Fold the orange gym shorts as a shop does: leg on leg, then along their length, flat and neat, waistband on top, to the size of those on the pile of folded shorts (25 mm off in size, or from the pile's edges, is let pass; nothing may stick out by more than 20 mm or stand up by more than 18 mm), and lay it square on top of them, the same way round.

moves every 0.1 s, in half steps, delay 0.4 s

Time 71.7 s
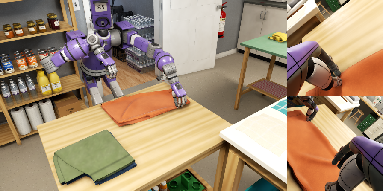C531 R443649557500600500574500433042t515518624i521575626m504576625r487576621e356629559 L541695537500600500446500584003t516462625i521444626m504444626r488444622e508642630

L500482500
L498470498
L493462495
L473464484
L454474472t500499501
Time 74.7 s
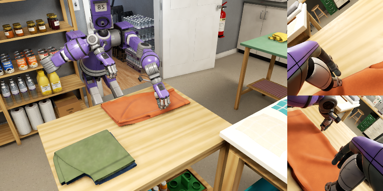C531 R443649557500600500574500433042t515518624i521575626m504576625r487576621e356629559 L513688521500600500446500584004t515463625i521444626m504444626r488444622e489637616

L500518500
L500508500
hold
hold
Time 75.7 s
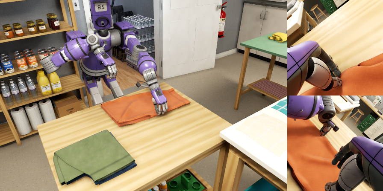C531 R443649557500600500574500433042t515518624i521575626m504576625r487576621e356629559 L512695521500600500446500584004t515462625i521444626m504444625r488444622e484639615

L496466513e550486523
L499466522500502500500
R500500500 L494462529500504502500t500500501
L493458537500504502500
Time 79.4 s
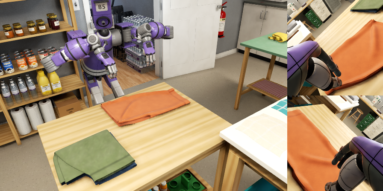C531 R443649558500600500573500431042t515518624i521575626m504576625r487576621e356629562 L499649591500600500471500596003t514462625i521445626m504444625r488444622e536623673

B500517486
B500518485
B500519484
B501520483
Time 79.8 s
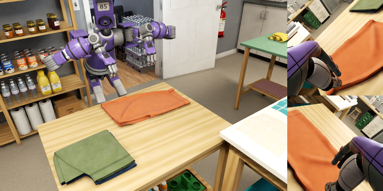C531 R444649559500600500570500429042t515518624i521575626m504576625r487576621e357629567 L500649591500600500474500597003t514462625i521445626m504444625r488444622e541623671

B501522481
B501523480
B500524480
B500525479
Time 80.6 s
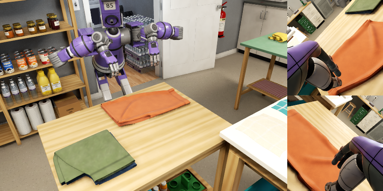C531 R447650564500600500563500422042t515518624i521575626m504576625r487576621e361629581 L506649591500600500484500599003t514462625i521445626m504444625r488444622e554623666

B501531474
B501532473
B501533472
B501534471
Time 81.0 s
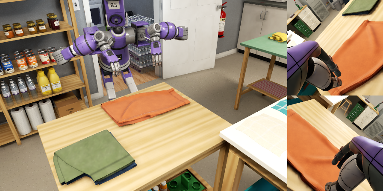C531 R449650568500600500558500418042t515518624i521575626m504576625r487576621e365629590 L510649590500600500491500600003t514462625i521445626m504444625r488444622e563623662

B501535470
B501536470
B501538468
B501537469
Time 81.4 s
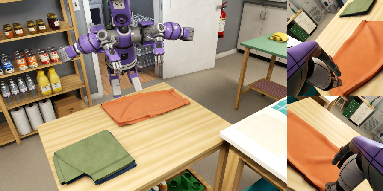C531 R451649571500600500551500414042t515518624i521575626m504576625r487576621e369629601 L514649589500600500499500600003t514462625i521445626m504444625r488444622e573623656

B501539468
B501539467
B502539467
B502541465
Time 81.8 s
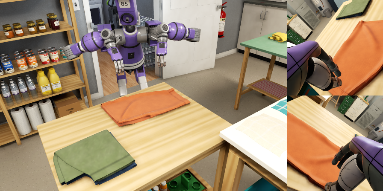C531 R455649575500600500543500410042t515518624i521575626m504576625r487576621e376629612 L519649587500600500507500600003t514462625i521445626m504444625r488444622e583623649

B501541466
B501542465
B501542464
B502542465
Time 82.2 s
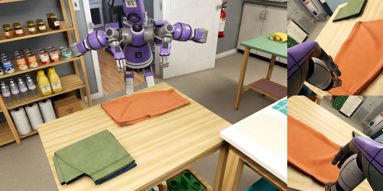C531 R459649579500600500535500406042t515518624i521575626m504576625r487576621e383629623 L523649585500600500517500599003t514462625i521445626m504444625r488444622e594623640

B502543464
B502543464
B501543463
B501543464
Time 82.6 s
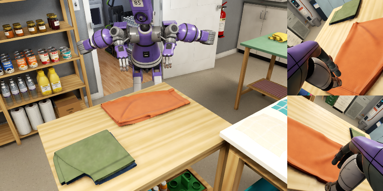C531 R463649582500600500525500403042t515518624i521575626m504576625r487576621e393629634 L528649582500600500526500596003t514462625i521445626m504444625r488444622e604623630

B502544463
B502544463
B502545462
L502500500 B501544463
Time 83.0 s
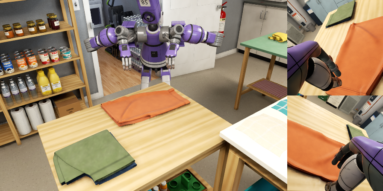C531 R468649586500600500515500401042t515518624i521575626m504576625r487576621e404629644 L533649578500600500536500593003t514462625i521445626m504444625r488444622e613623618

B501544463
B502544463
B502544463
B502544463
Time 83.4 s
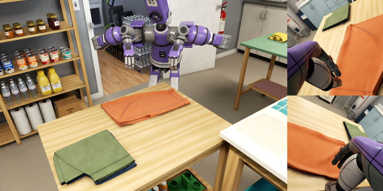C531 R474649588500600500504500400042t515518624i521575626m504576625r487576621e416629653 L537649574500600500546500589003t514462625i521445626m504444625r488444622e621623605

B501544463
B501543464
B502543464
B502543464
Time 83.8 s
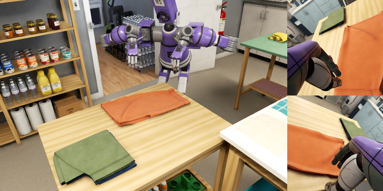C531 R480650590500600500494500400042t515518624i521575626m504576625r487576621e428629661 L541649569500600500555500583003t514462625i521445626m504444625r488444622e628623591

B502542464
B501542464
B501542465
B501541466
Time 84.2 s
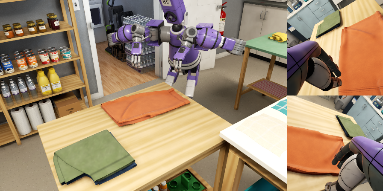C531 R485649592500600500483500401042t515518624i521575626m504576625r487576621e442629667 L544649564500600500563500577003t514462625i521445626m504444625r488444622e633623577

B502540467
B502539467
B501538467
B501537469
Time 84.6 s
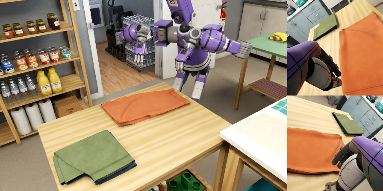C531 R491649592500600500474500404042t515518624i521575626m504576625r487576621e455629672 L547649560500600500571500571003t514462625i521445626m504444625r488444622e637623563

B501537469
B501536470
B501536470
B501535470
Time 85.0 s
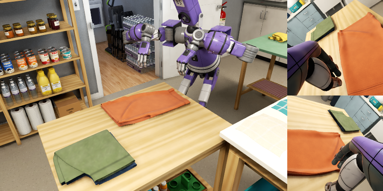C531 R496650592500600500465500406042t515518624i521575626m504576625r487576621e468629675 L549649554500600500577500564003t514462625i521445626m504444625r488444622e638623550

B501534471
B501533472
B501532474
B501530475
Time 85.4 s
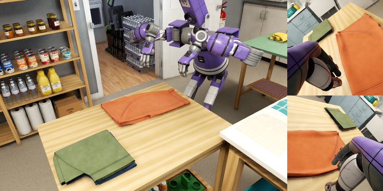C531 R501649592500600500457500410042t515518624i521575626m504576625r487576621e480629677 L551649550500600500582500557003t514462625i521445626m504444625r488444622e639623538

B501529475
B501528476
B500527477
B500526479
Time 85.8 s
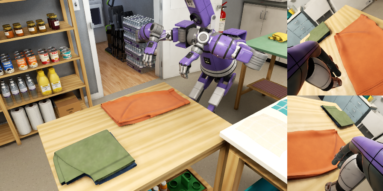C531 R506649592500600500450500413042t515518624i521575626m504576625r487576621e491629678 L552649545500600500586500550003t514462625i521445626m504444625r488444622e639623527

B500525479
B501523480
B501522482
B501521483
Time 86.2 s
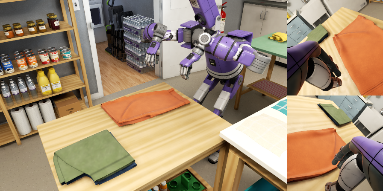C531 R509650591500600500444500417042t515518624i521575626m504576625r487576621e500629678 L552649542500600500590500544003t514462625i521445626m504444625r488444622e638623518

B500519484
B500518484
B500516486
B500516487
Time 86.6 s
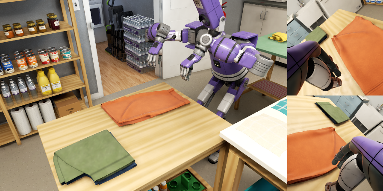C531 R512650590500600500440500420042t515518624i521575626m504576625r487576621e508629677 L552649539500600500592500539003t514462625i521445626m504444625r488444622e637623510

B500514488
B500513489
B500511491
B500509492
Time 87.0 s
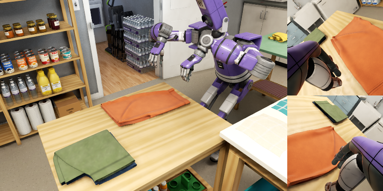C531 R515649589500600500436500423042t515518624i521575626m504576625r487576621e514629677 L552649536500600500594500535003t514462625i521445626m504444625r488444622e636623504

B500508493
B500507494
B500506496
B500504497
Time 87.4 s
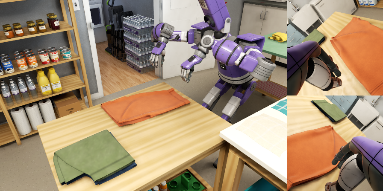C531 R517649589500600500434500425042t515518624i521575626m504576625r487576621e518629676 L553649535500600500595500532003t514462625i521445626m504444625r488444622e635623501

hold
hold
hold
R508508497t500498500i500502500m500502500r500502500 L501508506t501503500i500497500m500497500r500497500
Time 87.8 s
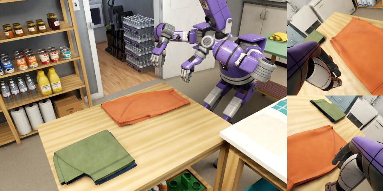C531 R517649588500600500433500426042t515518624i521575626m504576625r487576621e520629676 L553649534500600500595500531003t514462625i521445626m504444625r488444622e635623499

R515518492498500498500 L502518514502500502500t501508500i500491500m500491500r500492500
R523526489496500499500 L501526520t500513500i500486500m500486500r500490500
R525532488496500499500 L501532524503500504500t500516500i500483500m500484500r500486500
R529538488496500499500 L500538526503500504500t500514500i500486500m500487500r500488500
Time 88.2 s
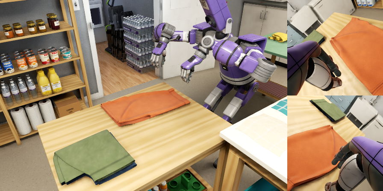C531 R517650589500600500433500426042t515518624i521575626m504576625r487576621e520630676 L552649534500600500595500531003t515463625i521444626m504444625r488444622e635623499

R530544486496500499500 L502546528505500503500r500490500
R530550486496500499500 L502552530505500503500r500494500
R532556485496500499500 L502556530503500504500
R530560486494500499500 L502560528503500504500
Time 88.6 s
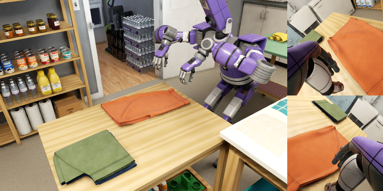C531 R522655586501600498433499426046t515517624i521577626m504577626r487578621e520633675 L553655538498600501595501531035t515477625i521428626m504428625r488430622e634627498

R528562486 L502562526503500504500e500528500
R526562486496498499500 L501562524503500504500
R525562488e505532495 L501562524503502504500
R521558491496500499500e506528499 L501558520
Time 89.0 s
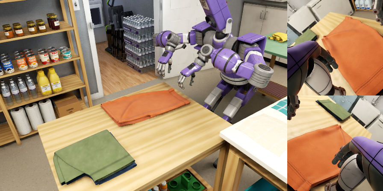C531 R529666583502600495433497426046t515517624i521577626m504577626r487578621e520639673 L553666544496600503595503531046t515483625i521422626m504423625r488422622e633633499

R519556491 L501556518502500502500
R515546494 L500546512
R511538494 L501540510502500502500
R506522497498500500500 L501522506
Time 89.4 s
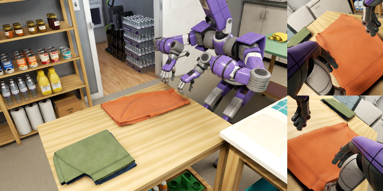C531 R534678580502600492433496426046t515517624i521577626m504577626r487578621e521646672 L553678549493600505595505531046t515483625i521422626m504423625r488422622e632639499

R502508500
hold
R500500500
hold
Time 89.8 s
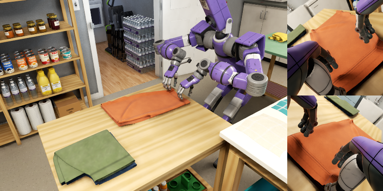C531 R537687579503600491433495426046t515517624i521577626m504577626r487578621e522651671 L553687552492599507595505531046t515484625i521422626m504423625r488422622e632644500

hold
hold
L502500498
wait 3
R500512500 L500514502
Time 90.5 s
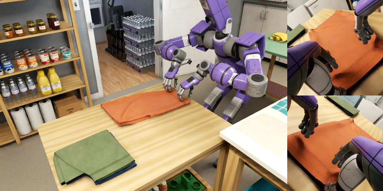C531 R537688579503599490433494426046t515517624i521577626m504577626r487578621e522651672 L553688552492599507595505531046t515484625i521422626m504423625r488422622e633644500

R500526502 L502526502
R502532502 L502532502
R500528502 L500526500
R500522500 L500522500
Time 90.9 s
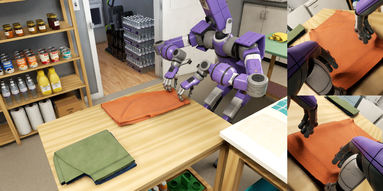C531 R537688579503599490433494426046t515517624i521577626m504577626r487578621e522652672 L553688552492599507595505531046t515483625i521422626m504423625r488422622e633645500

R500518500 L500518500
R500514500 L500516500
R500512500 L500512500
Ri500500499
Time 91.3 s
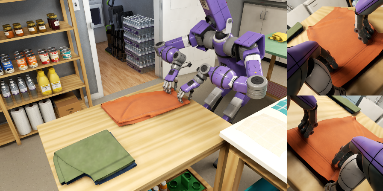C531 R537694579503599490433495426046t515517624i521577626m504577626r487578621e523655673 L554694552492599507595505531046t515484625i521422626m504423625r488422622e634648501

R500508500502500498500
Lm500499501
Ri500501500m501501501
Rt500503500i500498501m501498501r500498500 Lt500495500i500503500m500502501r500503500
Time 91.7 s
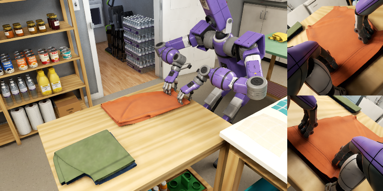C531 R537696579502599489433494426045t515517624i521577626m504577625r487578621e524656673 L554696552491599506595506531046t515484625i521423626m504423625r488422622e634649501

R502508502498500502500t500505500i500496501m500496501r500495500 L502508500500500502500t500494500i500506500m500504501r500505500
R502508502495500505500t500505500i500495500 L502508500499500506500t500494500r500505500
R500508500t500505500i500494500m500495500r500495500 L500508500t500494499i500506499m500505500r500505500e504500499
R497510496i500494500m500494500r500495500 L498508500t500494500i500507500m500505500r500505500
R495510495t501505500i500494500m500494500r500495500 L493508497m500505500r500505500
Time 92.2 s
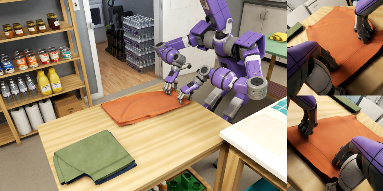C531 R537696579502599489433494426043t515518625i521576625m504576625r487577621e524656673 L553696552491599506595507531042t515481625i521424626m504424625r488424622e634649501

R495508495t501506500i500493500m500494500r500495500 L493506497t500496500i500505500m500505500r500505500
R493508495t501507500i500493500m500494500r500495500 L493506497t500494499i500507499m500505500r500505500
R495508495t500507500i500493500m500494500r500495500 L494506499t500494499i500507499m500505500r500505500
R495508495t500507499i500492499m500494499r500495500 L494506499t500495500r500505500
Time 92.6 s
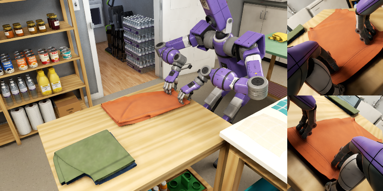C531 R537695578500599487433490426037t514519625i521570626m504571626r487570621e524656674 L553696552488599505595510531030t515475625i521431626m504429625r488430622e635649501

R495508495t500507499i500492499m500494500r500495500 L493506497i500505500m500504500r500505500
R495506497t500506499i500492499m500495500r500495500 L493506497t499496500i500505500m500504501r500505500
R495506497m500495500r500495500 L493506497t499494500i500505500r500506500
R495506497t499504500i499493499m500495500r500495500 L493506497i500505500m500504501r500506500
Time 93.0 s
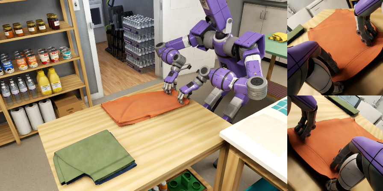C531 R535695577500599487433490426024t515525625i521563626m504565625r487564621e524656673 L552696551488599505595510531020t515471624i521437625m504435625r488436622e634649501

R495506495t499505500i499493499m500495500r501495500 L493506497t499494500i500505500m500504501r500506500
R495506495t499506500m500495500r501495500 L493506497t499493499i500506500m500504500r500506499
R495506497t499502499i500494499m500495500r500495500e498494498 L493506497t499497499i500507499m500505500r500506499
Ri500494499m500494500r500495500 Li500507499m500505500r500506499
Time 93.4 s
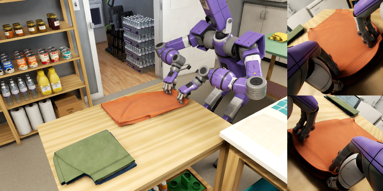C531 R534695576500599487433490426014t516529624i522557626m504559625r487558622e524656672 L550695551488599505595510531011t516467625i521442626m504439625r487442622e633649501

R498508498i500494499m500494500r500495500 Li500507498m500505500r500505500
Rt500506499i500498499m500498499r500496500 Lm500506500
Rt500512498i499497499m501498498 Lt499491498i499503499m500501499
Rt500516497i499495498m501497498 L500508500t500486496i499505498m500502498
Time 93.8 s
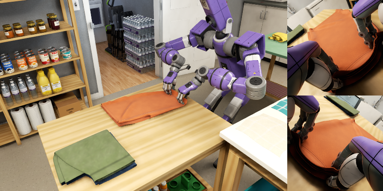C531 R534695575500599487433490426011t516528625i521552626m504555626r487552622e524655672 L549695550488599506595510531008t516468626i521447626m504444626r487449622e632649501

Rt500517495i499493497 Lt500481495i499508497m500503498
Rt500516496m500496499
hold
Lt500483495
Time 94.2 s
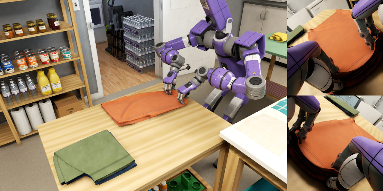C531 R534695575500599487433490426008t516528625i521550626m504553625r487549622e524655671 L549695550488599506595510530007t516469626i521449626m504446626r487452622e632649501

Ri499492497
R498500502t500514496 L500500498
R500490502 L500490500
R500478502t500514496 L502478500
R502468502 L502466502m500503499
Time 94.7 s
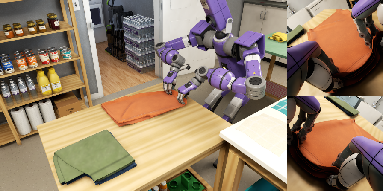C531 R534695575500599487433490426005t516531625i521550625m504552625r487548622e524655671 L549695551488599506595510530004t517467626i522450626m504446625r487452622e632649501

R505456503m500497499 L505456503t500484495i499509497
R507450503i500491497 L505448503
R505444503 L505444503t500484495e493466495
R504440501t501514496 L502440502500500498500t500483495i498509497m501503499e491460493
